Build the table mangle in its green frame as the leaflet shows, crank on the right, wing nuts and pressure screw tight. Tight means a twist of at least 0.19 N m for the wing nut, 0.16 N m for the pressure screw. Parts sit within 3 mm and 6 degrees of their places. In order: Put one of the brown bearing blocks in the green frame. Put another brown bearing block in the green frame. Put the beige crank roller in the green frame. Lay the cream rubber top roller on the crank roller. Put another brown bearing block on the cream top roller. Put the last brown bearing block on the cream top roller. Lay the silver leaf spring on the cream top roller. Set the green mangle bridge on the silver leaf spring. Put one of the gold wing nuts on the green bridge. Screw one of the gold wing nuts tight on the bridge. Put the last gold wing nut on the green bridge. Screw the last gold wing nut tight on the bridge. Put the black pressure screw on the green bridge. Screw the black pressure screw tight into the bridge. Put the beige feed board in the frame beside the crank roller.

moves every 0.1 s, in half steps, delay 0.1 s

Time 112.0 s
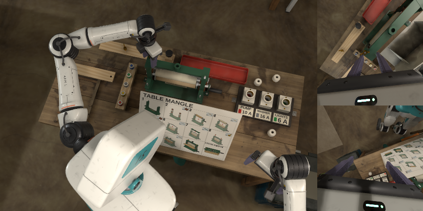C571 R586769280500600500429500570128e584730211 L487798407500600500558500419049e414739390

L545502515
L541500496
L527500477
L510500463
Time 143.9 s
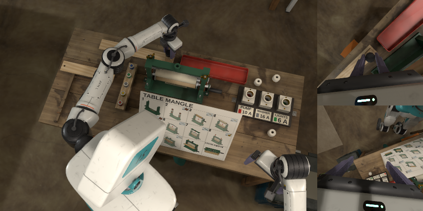C571 R586769280500600500429500570128e584730211 L509845438500600500564500423037e454763388

hold
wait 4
L500476500
L500450500
L501432496500494500500
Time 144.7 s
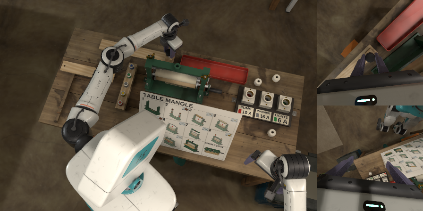C571 R586769280500600500429500570128e584730211 L509841438500600500564500423037e453762389

L502424489500486500500
L504412483500476500500e482450505
L504404476498468499500e485444504
L504404472497466501500
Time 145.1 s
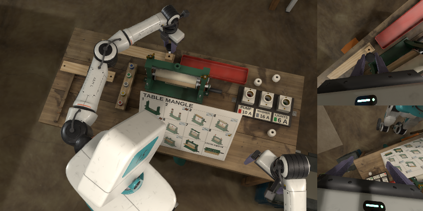C571 R586769280500600500429500570128e584730211 L509823435500600501574500432037e449753390

L507410468499464502500
L509414465499464502500
L507416461500464500500
L507420457500464500500
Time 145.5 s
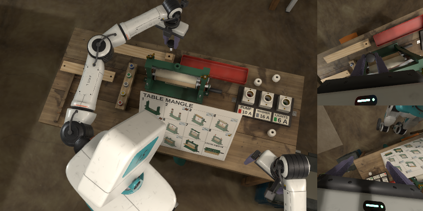C571 R586769280500600500429500570128e584730211 L511803428500600500589500455037e446743390

L510422452497464501500
L513428444497464501500
L514436439500464500500
L515446431500464500500
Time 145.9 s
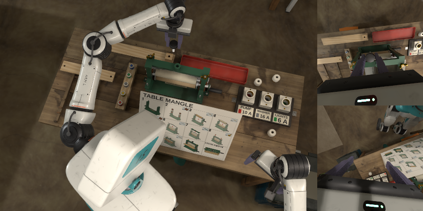C571 R586769280500600500429500570128e584730211 L513786416500600500598500482037e445734388

L515460426499466502500
L513484434497474501500
L510506449498484499500
L506520473498492499500
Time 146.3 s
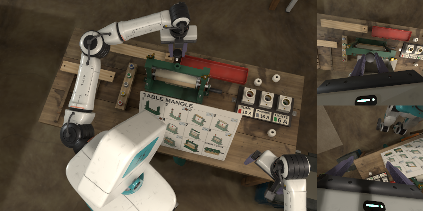C571 R586769280500600500429500570128e584730211 L516780401500600501600500504037e444729386

L502524489
hold
L499504502
hold
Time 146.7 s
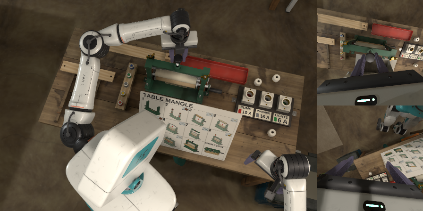C571 R586769280500600500429500570128e584730211 L517783399500600500600500506037e444731387

hold
hold
L502508501
L501518503501500503500
L501520503
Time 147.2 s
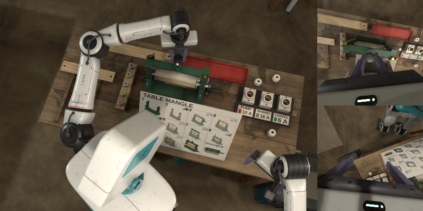C571 R586769280500600500429500570128e584730211 L517784399500600500600500506037e443731387

L502516501
L500514500
L500516500
L500524500
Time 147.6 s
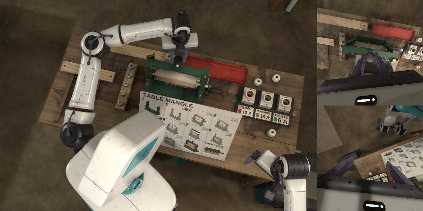C571 R586769280500600500429500570128e584730211 L517788399499600500600501506037e444732388

L500532500
L500528500
L500518500500502500500e497500501
L500510500500510500500
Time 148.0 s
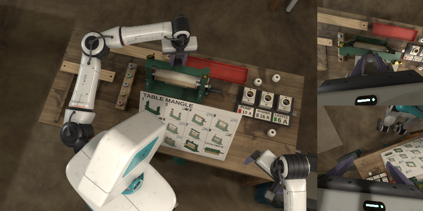C571 R586769280500600500429500570128e584730211 L517794399499600500600501506037e443735389

L501504503501524498500
L501504503500558500500
L501504503500590500500
L501504503500604500500
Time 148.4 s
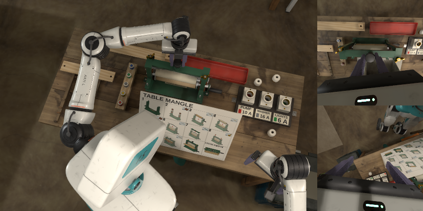C571 R586769280500600500429500570128e584730211 L517795399499600500599501483037e443735389

L499504502500606500500
L499504502498606499500
L499504502498606499500
L498504503498606499500
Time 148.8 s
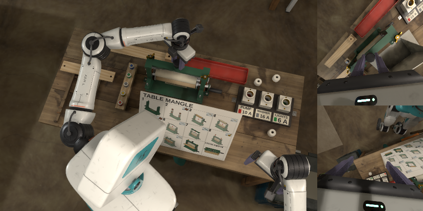C571 R586769280500600500429500570128e584730211 L517795399499600500557501418037e443737389

L498504503497606501500e502504501
L498504503497606501500
L498504503497606501500
L498504503499606502500
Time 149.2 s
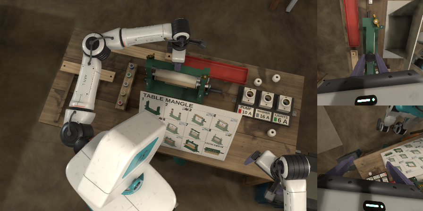C571 R586769280500600500429500570128e584730211 L517795399500600501480501402037e443738390

L498504506499606502500
L498504506499606502500
L498504506499606502500
L498504506499606502500e503500499
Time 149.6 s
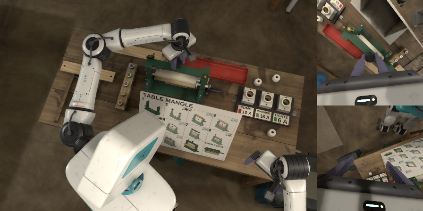C571 R586769280500600500429500570128e584730211 L517795399500600500415500447037e443740390

L498504506499598502500
L500504507501560503500
L500504507502520501500
L500504507502504501500
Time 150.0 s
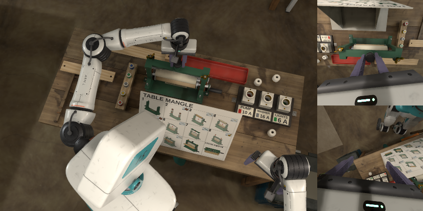C571 R586769280500600500429500570128e584730211 L517795399500600499400500510037e443741390

hold
hold
L501502503500500500500
hold
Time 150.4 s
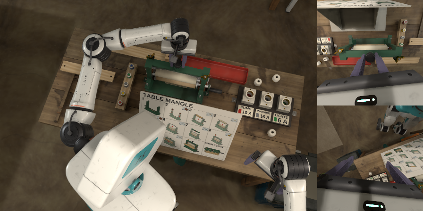C571 R586769280500600500429500570128e584730211 L517795399500600499401500512037e443741390

hold
hold
L500500500
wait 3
L500500500500500500515
L500500500500500500509
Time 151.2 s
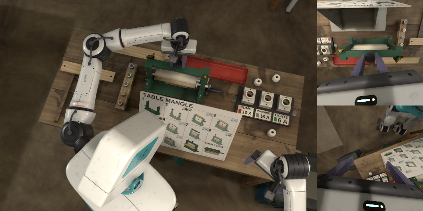C571 R586769280500600500429500570128e584730211 L517795399500600499401500512037e443741390

hold
hold
hold
hold
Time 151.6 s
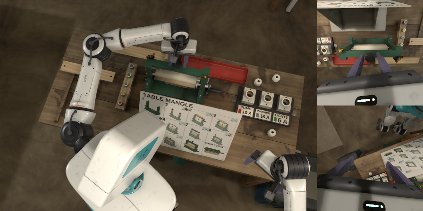C571 R586769280500600500429500570128e584730211 L517795399500600499401500512045e443741390

hold
L498502503
L493504507502500501500
L489504498
L493502481
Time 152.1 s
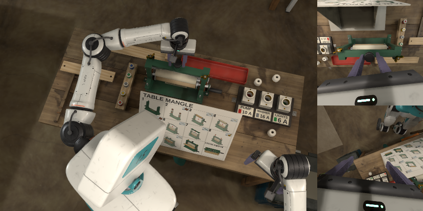C571 R586769280500600500429500570128e584730211 L516795399500600500401500512046e443741390

L488500471
L481500471
L473500480
L462500492
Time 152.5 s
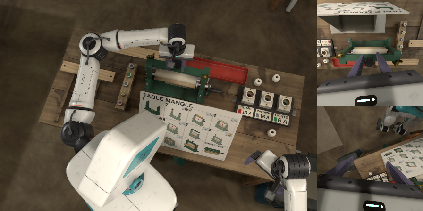C571 R586769280500600500429500570128e584730211 L514796394500600500401500512047e440741391

L459500504
L460500514
L468500522
L477500531
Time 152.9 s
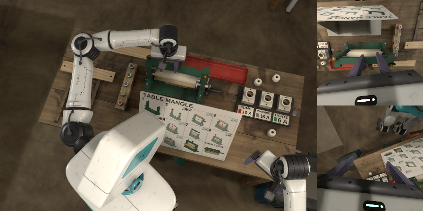C571 R586769280500600500429500570128e584730211 L506796393500600499401500513046e433742392

L489500538
L501500542
L506500538
L506500535
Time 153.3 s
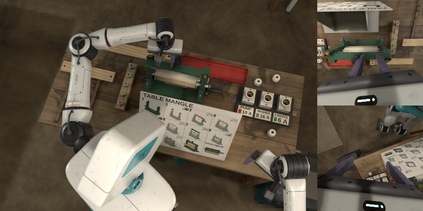C571 R586769280500600500429500570128e584730211 L504796401499600499401499512045e431742392

L511500534
L519500529
L527500518
L531500508
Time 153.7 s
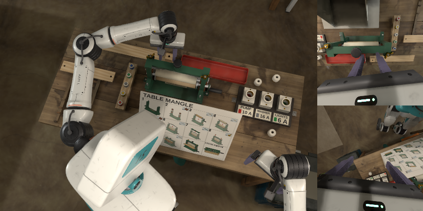C571 R586769280500600500429500570128e584730211 L507796407499600499401499512045e434743392

L532500499
L532500495
L528500487
L523500477
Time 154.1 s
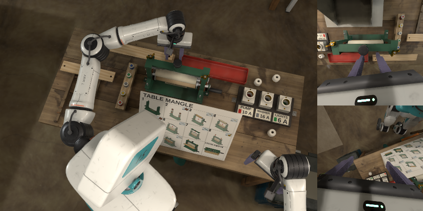C571 R586769280500600500429500570128e584730211 L514796407499600500401499512045e441742391

L511500469
L502500465
L494500465
L493500464
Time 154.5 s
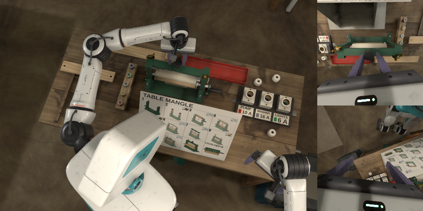C571 R586769280500600500429500570128e584730211 L516796400500600500401500512046e443742390

L489500466
L483500472e484492502
L472500481
L464500493
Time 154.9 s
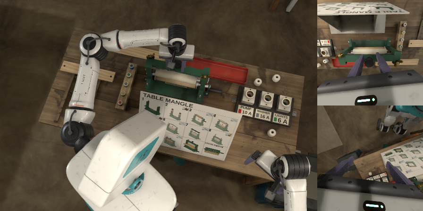C571 R586769280500600500429500570128e584730211 L514796394500600500401500512047e440741391

L460500507
L460500514
L467500524
L477500531
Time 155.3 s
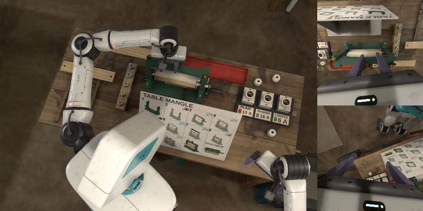C571 R586769280500600500429500570128e584730211 L506796393500600499401500513046e433742392

L489500538
L501500542
L507500540
L507500536
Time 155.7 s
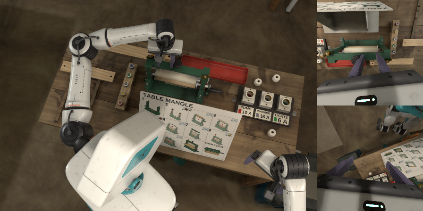C571 R586769280500600500429500570128e584730211 L504796400499600499401499512045e431742392

L511500534
L518500531
L527500520
L532500509
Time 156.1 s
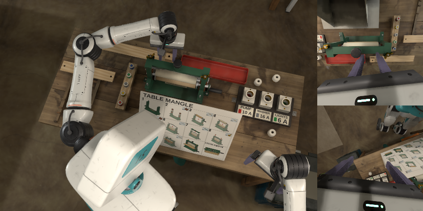C571 R586769280500600500429500570128e584730211 L507796407499600499401499512045e434742392

L533500500
L532500495
L528502487
L522500478
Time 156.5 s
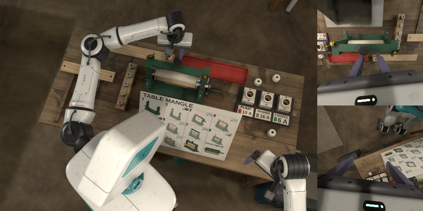C571 R586769280500600500429500570128e584730211 L514796407499600500401499512045e441742391

L511500469
L502500465
L496500473
L496500488
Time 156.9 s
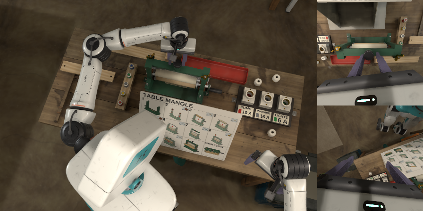C571 R586769280500600500429500570128e584730211 L516796401500600500401500512046e443742390

hold
hold
L496500485
L493500471
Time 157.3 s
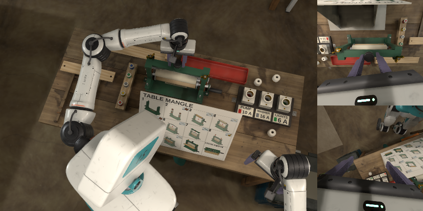C571 R586769280500600500429500570128e584730211 L516796400500600500401500512046e442742390

L487500470
L478500476
L468498486
L462498499
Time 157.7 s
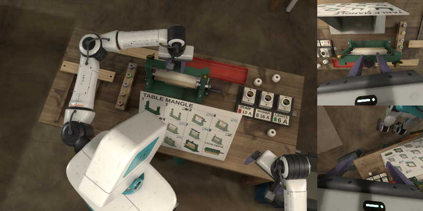C571 R586769280500600500429500570128e584730211 L513797393500600500401500512047e440742391

L460498510
L462498518
L471498526
L481500536
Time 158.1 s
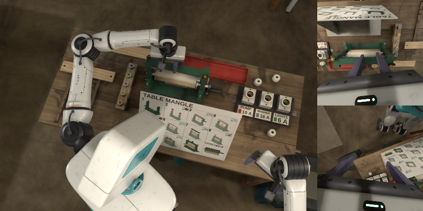C571 R586769280500600500429500570128e584730211 L505796393500600499401500513045e433743392

L494500542
L505500539e506494499
L507500536e508492498
L507500536
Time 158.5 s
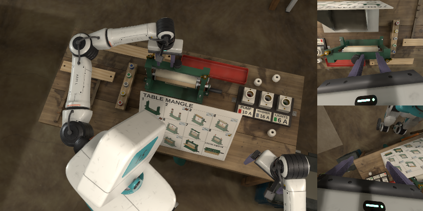C571 R586769280500600500429500570128e584730211 L504797401499600499401499512045e431743392

L514500533
L522500529
L531500515
L533500505
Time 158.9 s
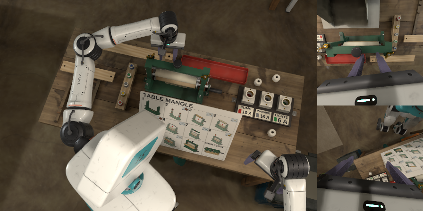C571 R586769280500600500429500570128e584730211 L507797407499600499401499512046e435743392

L533500498
L532500492
L525500483
L518500473
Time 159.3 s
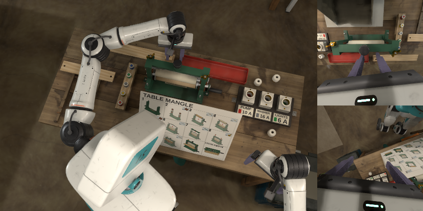C571 R586769280500600500429500570128e584730211 L514797407499600500401499512045e442742391

L508500467
L500500464
L500500474
L507500490
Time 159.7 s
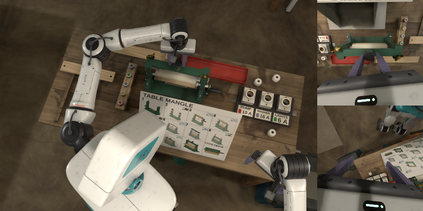C571 R586769280500600500429500570128e584730211 L516797400500600501401500512046e443742390

hold
hold
hold
L500500500500500500482
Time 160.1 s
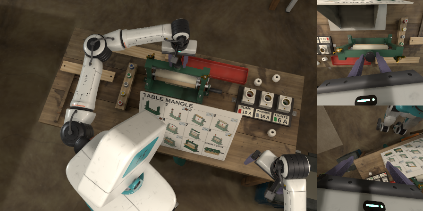C571 R586769280500600500429500570128e584730211 L517797400499600500401499512046e444742390

hold
hold
hold
hold
hold
